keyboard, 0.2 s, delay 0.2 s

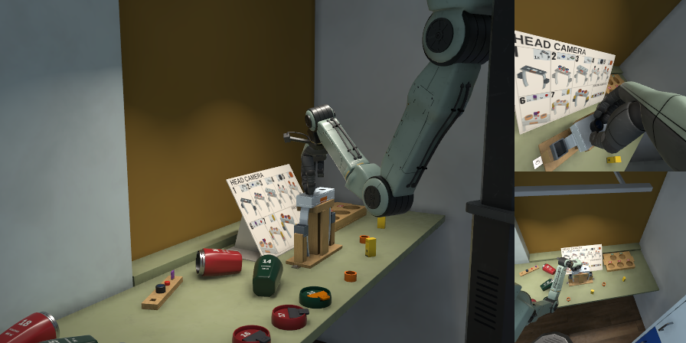R 168 303 1585, 1 100 0, 2 0 100, 29, tips 19 32 149, 31 80 150, 8 80 150, -13 51 68. Base. Camera 1327, 0 16 99, 100 1 0

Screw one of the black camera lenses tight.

> q17 middle 1 0 0 ring 0 1 4
